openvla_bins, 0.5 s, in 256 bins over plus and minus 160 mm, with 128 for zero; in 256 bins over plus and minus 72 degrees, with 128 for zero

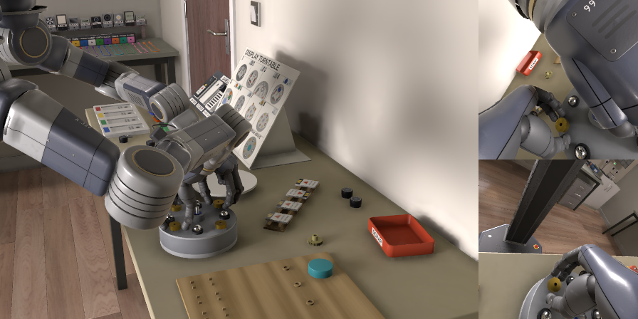R -129 128 1141, 2 93 36, -95 -9 28, 27, tips 15 25 124, 23 68 126, 6 68 125, -10 41 65, -21 40 59. L -46 90 1234, 3 93 36, -92 -12 38, 28, tips 15 -26 124, 24 -68 125, 6 -68 125, -10 -40 66, -22 -39 59. Base. Camera 596, -2 -93 -36

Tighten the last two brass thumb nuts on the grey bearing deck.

129 128 128 128 131 129 42 128 134 126 128 124 127 128 124 127 128 127 128 128 128 127 128 128 128 129 131 129 45 128 123 128 128 131 128 129 132 128 128 128 128 128 128 128 128 128 128
